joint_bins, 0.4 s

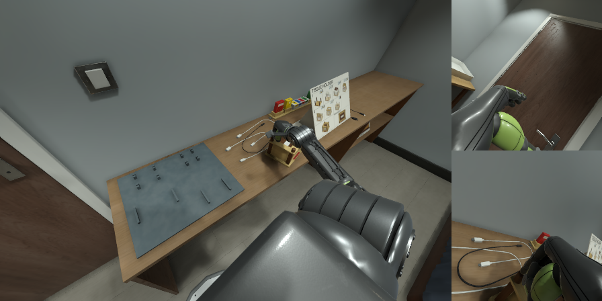R joints -24 43 37 107 25 -50 34, 385 -609 131, 34 -17 -93, 70 -61 37, 0, tips 21 44 81, 17 52 126, 6 43 74, -10 40 67, -23 38 60. L joints -48 11 74 143 107 -24 32, 252 440 386, 90 -44 0, -42 -85 -33, 96, tips 15 12 123, 21 -106 124, 4 -106 125, -13 -107 122, -28 -104 102. Torso joints 422. Base. Head -40 45. Camera 76 -47 633, 54 -45 -71, -64 -77 0

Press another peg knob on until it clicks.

126 127 130 131 128 126 128 0 128 128 128 129 123 126 128 128 128 128 128 128 128 128 128 130 126 131 126 133 124 124 255 128 128 128 128 128 128 128 128 128 128 128 128 128 128 128 128 128 128 128 128 128
